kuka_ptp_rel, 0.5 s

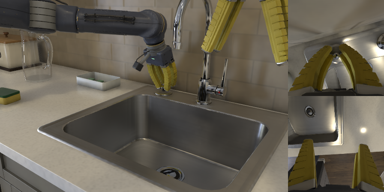R joints 93 31 -79 86 138 -129 89, 654 -188 400, 0 0 -100, 20 -98 0, 110. L joints 77 28 -81 60 90 -86 72, 824 285 196, 33 7 -94, 22 -98 1, 17. Camera 248 -516 497, 49 81 -33, 86 -51 0

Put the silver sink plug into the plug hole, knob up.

L: PTP_REL {A1 1.52, A2 0.90, A3 0.10, A4 2.88, A5 1.57, A6 -2.83, A7 2.54}
L: GRIP(0.3)
